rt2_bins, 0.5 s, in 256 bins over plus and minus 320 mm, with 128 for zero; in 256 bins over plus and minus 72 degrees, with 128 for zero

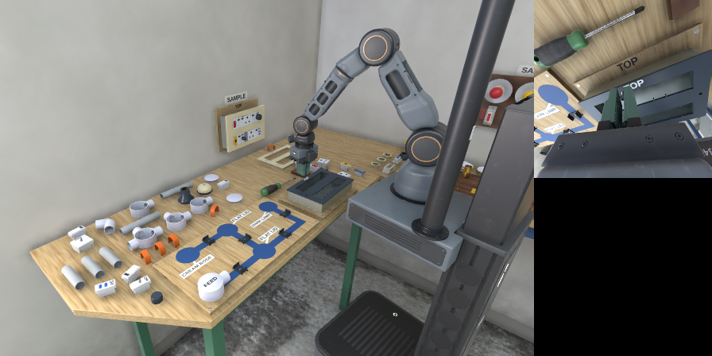R 442 121 96, 1 -1 -100, -9 -100 1, 8. Base. Camera -288 922 626, 68 -57 -46, -65 -76 0

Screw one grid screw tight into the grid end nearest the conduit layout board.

0 97 153 127 128 128 154 255 128 128 128
